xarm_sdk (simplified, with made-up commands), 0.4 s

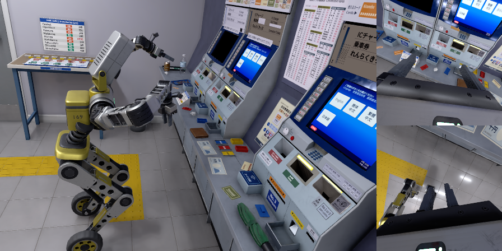R 374 -188 179, 17 10 -98, 50 -87 0, 26. L 465 254 423, 89 16 -43, 17 -98 0, 110. Base. Camera 45 -1363 778, 32 84 -44, 95 -30 11
right.set_servo_cartesian([373.7, -187.9, 179.0, -179.8, -11.7, 30.1])
right.set_gripper_position(204)
left.set_servo_cartesian([465.3, 254.4, 423.1, -179.7, -64.7, 9.7])
left.set_gripper_position(850)
base.move(0.0, 0.0, 0.0)

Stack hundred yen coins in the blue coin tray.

right.set_servo_cartesian([374.2, -187.0, 179.0, -179.9, -11.8, 30.1])
left.set_servo_cartesian([465.3, 254.4, 423.2, -179.8, -64.7, 9.7])
base.move(-6.9, -1.1, 13.3)
